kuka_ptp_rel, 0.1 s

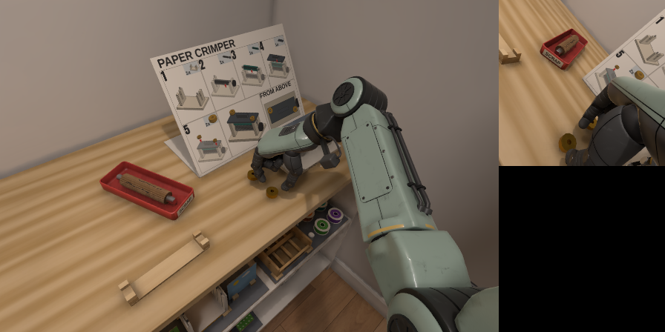R joints 3 7 97 32 -86 -61, 550 90 50, 0 0 -100, 50 87 0, 22, tips 20 28 148, 20 85 150, 8 52 89, -13 48 79. Torso joints 740. Base. Camera 123 191 513, 72 -7 -69, -8 -100 2

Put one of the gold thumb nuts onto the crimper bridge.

PTP_REL {A1 -0.17, A2 -0.24, A3 -0.95, A4 0.00, A5 1.08, A6 -0.49}
GRIP(22.2)
